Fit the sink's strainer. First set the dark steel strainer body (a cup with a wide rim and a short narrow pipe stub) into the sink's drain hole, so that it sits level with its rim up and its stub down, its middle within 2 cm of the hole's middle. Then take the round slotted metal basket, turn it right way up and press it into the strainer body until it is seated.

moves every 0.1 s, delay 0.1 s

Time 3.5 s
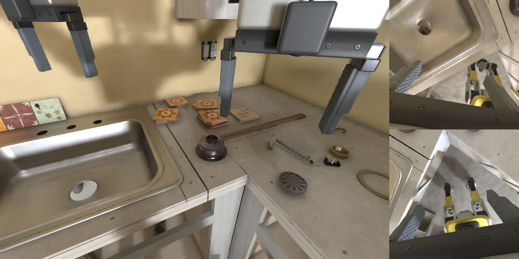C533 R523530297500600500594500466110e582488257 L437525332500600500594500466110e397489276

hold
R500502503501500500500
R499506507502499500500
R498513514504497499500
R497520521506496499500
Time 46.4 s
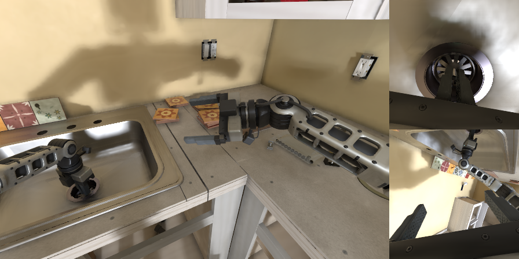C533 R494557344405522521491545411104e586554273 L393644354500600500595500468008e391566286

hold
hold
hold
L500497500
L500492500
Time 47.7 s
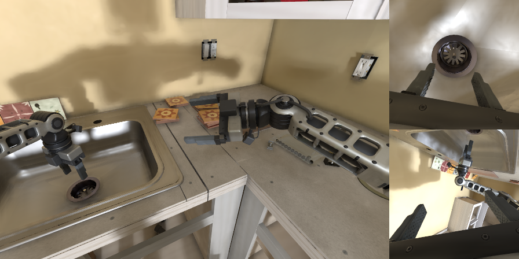C533 R494557344405522521491545411104e586554273 L393617354500600500595500468080e384554283

L501453500499500500515
L501460500
L500471500
L500481500
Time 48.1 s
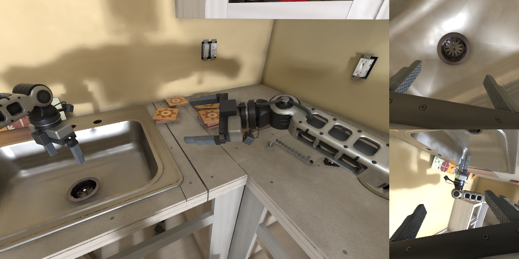C533 R494558344405522521491545411104e586554273 L393598354500600500595500468110e383548283

L500492500500500500500
L500498500
hold
hold
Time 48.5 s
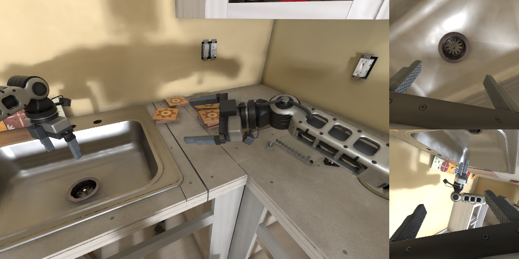C533 R494557344405522521491545411104e586554273 L393595354500600500595500468110e383547283

hold
hold
hold
hold
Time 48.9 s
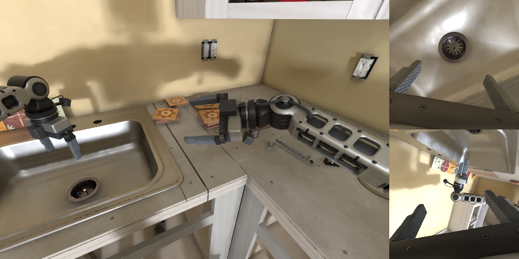C533 R494557344405522521491545411104e586554273 L393595354500600500595500468110e383547283

hold
hold
hold
hold
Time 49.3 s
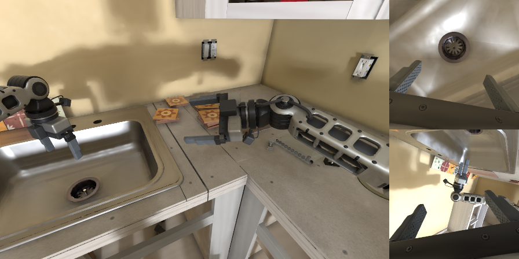C533 R494557344405522521491545411104e586554273 L393595354500600500595500468110e383547283

done
